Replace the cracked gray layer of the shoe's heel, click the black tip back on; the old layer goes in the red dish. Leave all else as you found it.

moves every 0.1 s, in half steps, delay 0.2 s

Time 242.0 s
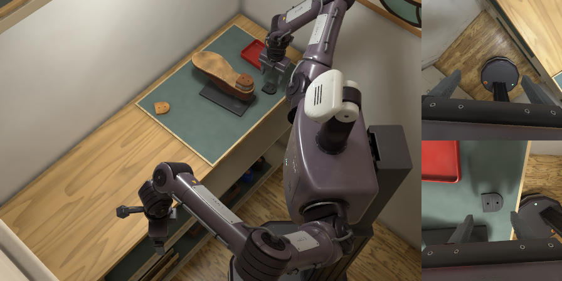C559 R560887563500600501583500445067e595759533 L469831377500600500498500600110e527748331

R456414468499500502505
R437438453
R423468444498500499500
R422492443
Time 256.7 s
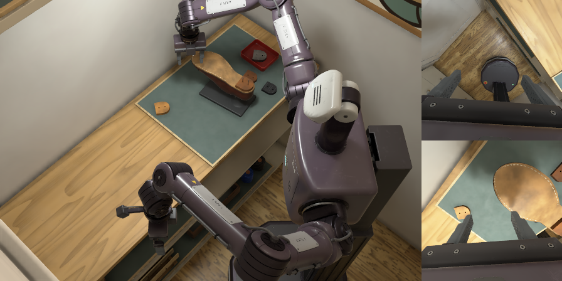C559 R478868555501600500599499515069e545766536 L468831377500600500498500600110e528748331

R423532441501490503500
R432544448
R445550458500496500500
R467546473
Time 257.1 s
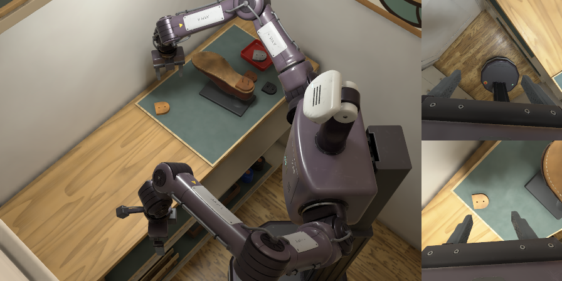C559 R459877541500600500598500522073e528769528 L468831377500600500498500600110e528748330

R484536487499500502500
R496518495
hold
hold
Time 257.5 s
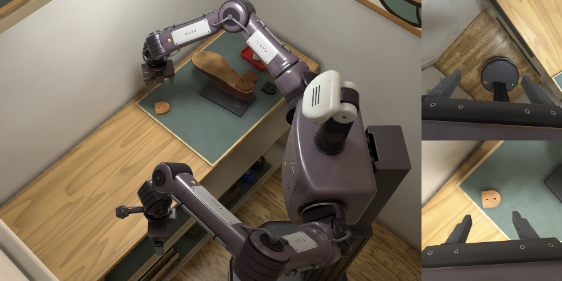C559 R455884539500600500597500522073e521775524 L468831378500600500498500600110e528748330

hold
hold
hold
R503502499 L503504499
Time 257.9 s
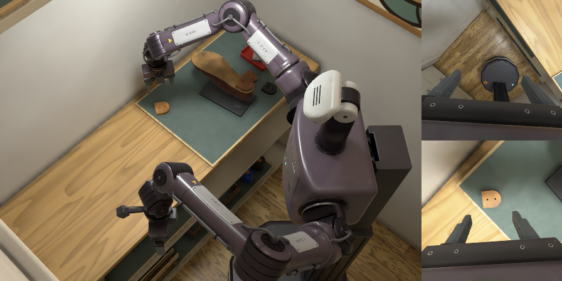C559 R455884539500600500597500522073e522775525 L468831377500600500498500600110e528748330

R504512500e494518495 L504514497e495518506
R504528497e496536495 L504530497e495534504
R504542497e493548496 L502544496e494544503
R501548498e491550495 L501550498e492546503
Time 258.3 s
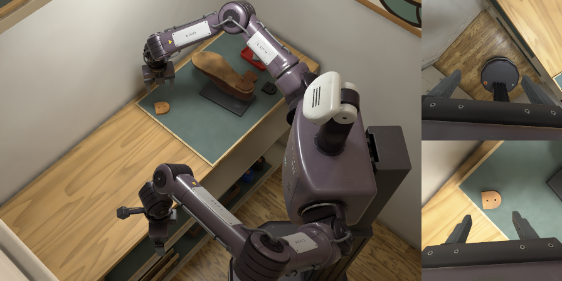C559 R455888539500600500597500522073e522778525 L469835377500600500498500600110e528752330

R503546499e491548495 L503548499e494546503
R503540499e493546496 L504542497e495544504
R504536497e495546497 L504538497e495542504
R504536497e493544496 L504538497e495542506
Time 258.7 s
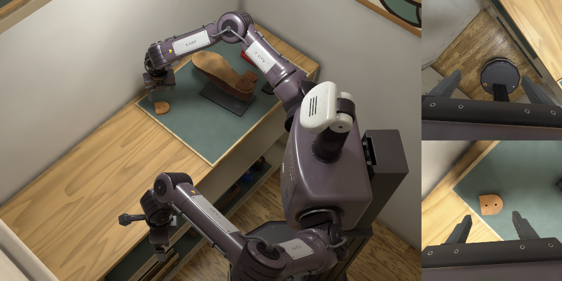C559 R455900539500600500597500522073e521788524 L468846377500600500498500600110e527761330

R504534497e494542495 L503536499e496540507
R501526498e496538495 L503528499e500536509
Re496524495 Le499522506
hold
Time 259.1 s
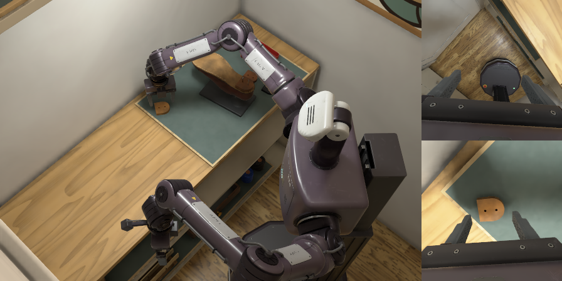C559 R455906539500600500597500522073e521797525 L469853378500600500498500600110e528770330

L504498497
hold
hold
R501518498
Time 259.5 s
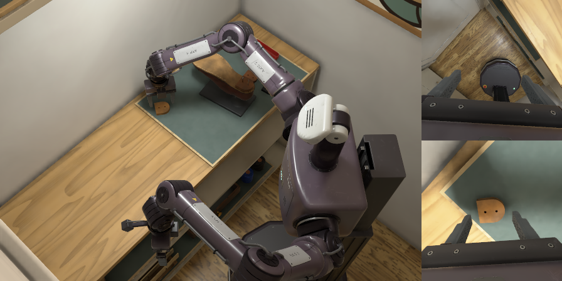C559 R455906539500600500597500522073e522797525 L469853378500600500498500600110e528770330

R502534496
R504538497
R504530497502500501472
R504518497
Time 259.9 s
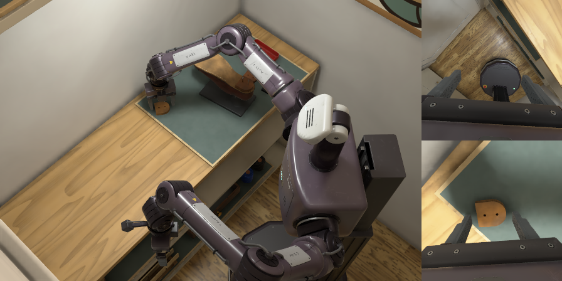C559 R455913539500600500598500522073e520800524 L469853378500600500498500600110e528770330

hold
R501498498
hold
hold
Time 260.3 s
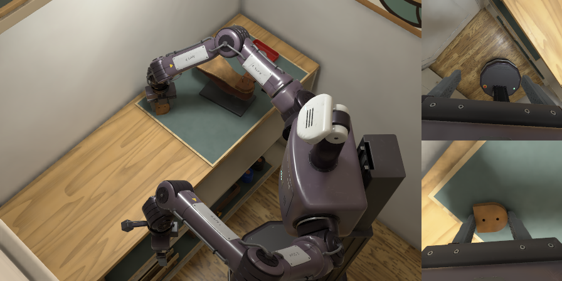C559 R455915539500600500597500522056e519802524 L469853378500600500498500600110e528770330

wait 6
R505496498
hold
hold
R501498498
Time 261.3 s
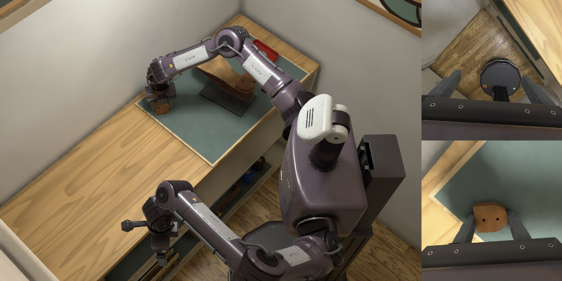C559 R455915539500600500597500522056e519802524 L469853378500600500498500600110e528770330

R501494498
R504474497
R507450499
R513424500500506500500
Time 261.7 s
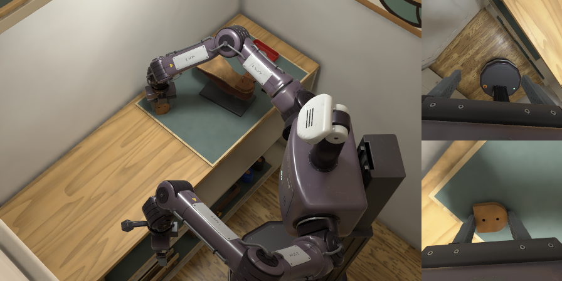C559 R455913539500600500597500522056e520800525 L468853378500600500498500600110e528770330

R521406500500514500500
R528398499500522500500
R534398500500526500500
R542402502499528497500
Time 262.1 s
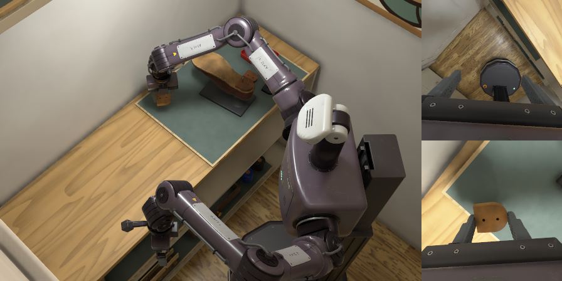C559 R460892539499600500599501510056e529790527 L469853377500600500498500600110e528770330

R548406503499530497500
R564420502501530498500
R580434503501530498500
R594454506500530500500e584486524
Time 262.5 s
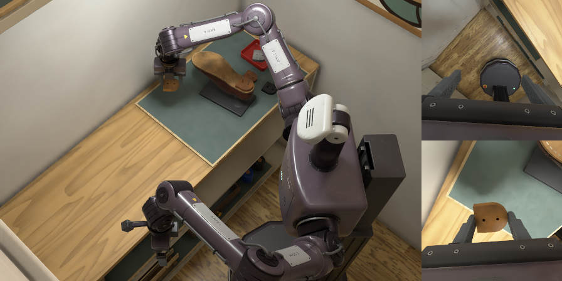C559 R469875540500600500600500491056e543782531 L468853378500600500498500600110e528770330

R602476508500528500500e589484515
R607492507501528498500e588486508
R607500507501530498500e587484498
R607502507501530498500e590486493
